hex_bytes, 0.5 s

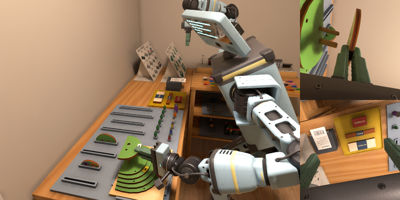R 230 240 1247, 0 100 0, -23 0 -97, 110. L -54 504 566, -85 8 53, -9 -100 1, 7. Base. Camera 635, -1 46 89, 100 2 0

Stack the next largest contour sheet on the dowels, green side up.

8008008008008008000007EC7488067AD7AB869FFF800800800
